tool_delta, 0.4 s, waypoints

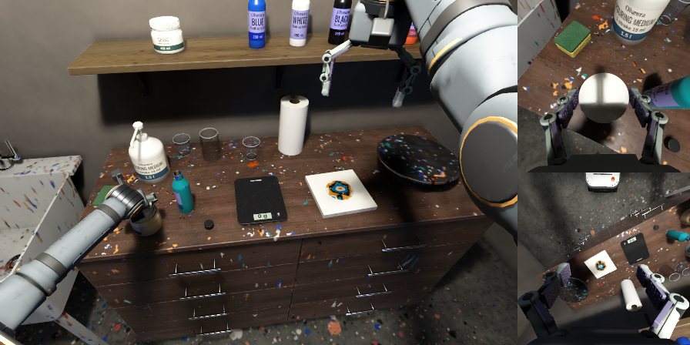R 177 224 436, 0 100 0, -93 0 36, 106. L -372 638 546, -29 76 59, 84 -9 53, 83. Head 21 42. Camera 1622, 0 67 74, 100 0 0

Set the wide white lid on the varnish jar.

R500500500 L498509504504499503495
